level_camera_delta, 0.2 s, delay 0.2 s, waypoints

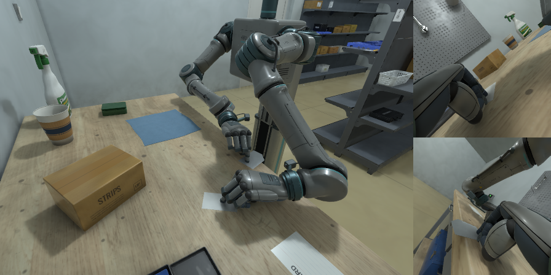R 129 377 494, 17 77 -62, 18 -64 -75, 0, tips 22 45 80, 18 50 119, 6 36 87, -9 31 78, -19 32 71. L 56 378 335, -64 77 -3, 77 64 2, 0, tips 21 -45 80, 18 -51 120, 6 -36 86, -9 -31 78, -20 -32 71. Camera 383, 2 52 85, 100 -3 0

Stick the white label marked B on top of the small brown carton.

R500502499500500500500t500500500i500499500m500500501r500500500l500500500 L562504522500508500500t500499501i501508497m500500500r500500500l500500501
